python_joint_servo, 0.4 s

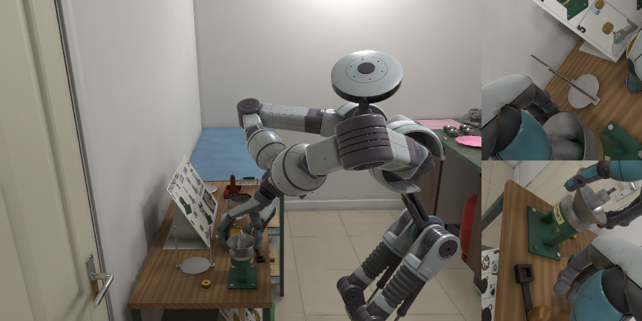R joints 125 35 -116 137 34 -72 66, 545 -6 882, 23 -25 -94, 71 70 -1, 42, tips 21 27 153, 34 89 155, 9 89 155. L joints -27 135 42 133 -133 55 -107, 629 161 945, 10 25 -96, -91 42 1, 90, tips 21 -3 154, 30 -114 155, 6 -113 154. Torso joints 417. Base. Camera 791 1395 1683, -13 -93 -33, -99 15 -3
right.servo_j([2.187, 0.608, -2.016, 2.397, 0.593, -1.255, 1.158])
right.gripper.move(0.042)
right.move_thumb(0.021, 0.027, 0.153)
right.move_index(0.034, 0.089, 0.155)
right.move_middle(0.009, 0.089, 0.155)
left.servo_j([-0.472, 2.355, 0.740, 2.313, -2.323, 0.956, -1.865])
left.gripper.move(0.090)
left.move_thumb(0.021, -0.003, 0.154)
left.move_index(0.030, -0.114, 0.155)
left.move_middle(0.006, -0.113, 0.154)
torso.move(0.417)
base.move(0.000, 0.000, 0.000)

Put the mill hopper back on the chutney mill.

left.servo_j([-0.474, 2.355, 0.740, 2.314, -2.325, 0.956, -1.863])
left.gripper.move(0.097)
left.move_thumb(0.021, 0.002, 0.153)
left.move_index(0.030, -0.118, 0.154)
left.move_middle(0.006, -0.117, 0.154)
